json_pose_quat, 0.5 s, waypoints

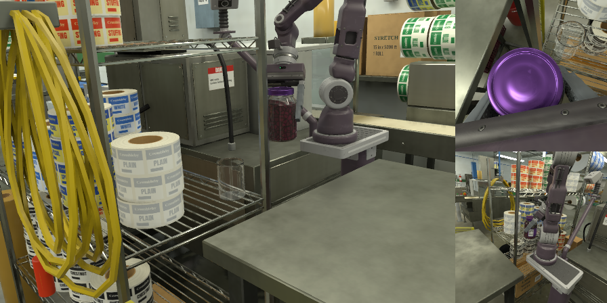R 303 -41 191, 46 27 -84, 51 -86 0, 82. Camera 1137 687 418, -63 -72 -28, -74 67 -6
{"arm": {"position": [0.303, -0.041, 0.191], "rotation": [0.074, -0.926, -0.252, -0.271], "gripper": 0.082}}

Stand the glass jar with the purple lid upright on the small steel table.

{"arm": {"position": [0.306, 0.092, 0.194], "rotation": [0.154, -0.803, -0.524, -0.237], "gripper": 0.068}}
